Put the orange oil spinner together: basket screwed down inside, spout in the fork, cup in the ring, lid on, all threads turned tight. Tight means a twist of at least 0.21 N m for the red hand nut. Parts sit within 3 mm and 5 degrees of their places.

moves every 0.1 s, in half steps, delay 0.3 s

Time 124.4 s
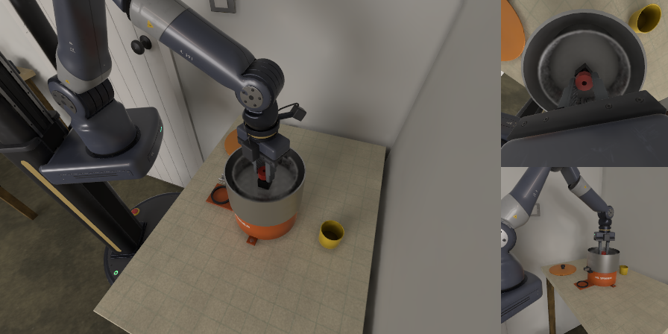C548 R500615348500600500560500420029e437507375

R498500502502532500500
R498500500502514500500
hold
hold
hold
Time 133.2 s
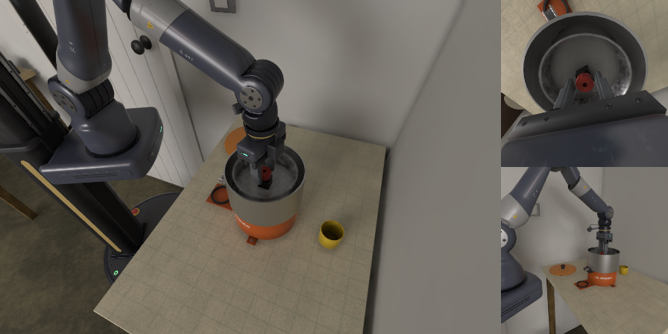C548 R500616348500600500553500585040e437507375

R498500500500390500500
R498500498498388500500
R498498500498390500500
R500498500498390500500
R500498500498390500500
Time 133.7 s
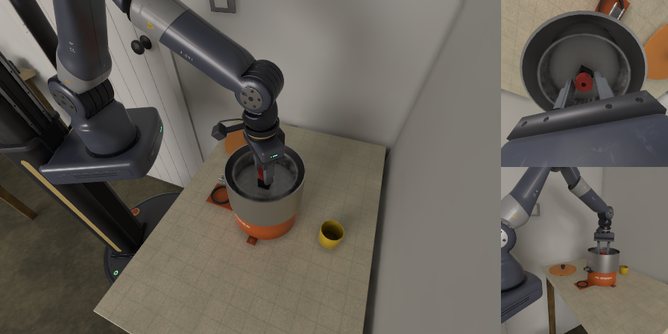C548 R500616348500600500453500588040e437507375

R498500500498388500500
R498500500500390500500
R498498500500390500500
R498498500498392500460
R498498500498406500500
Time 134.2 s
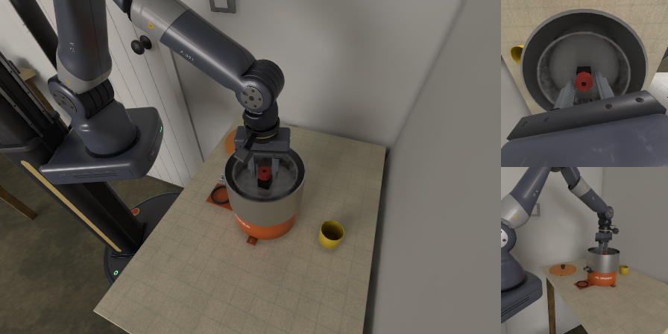C548 R500616348500600500400500504040e437507375

R500500500500426500500
hold
R498500498500504500500
R500500500500552500500
R498500500502592500500
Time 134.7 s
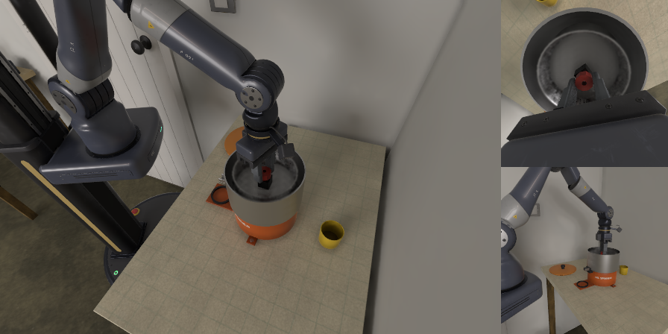C548 R500616348500600500435500424031e437507375

R498500498502608498500
R498500498502610498500
R498500498502610500500
R498500498502610500500
R496500499502610498500
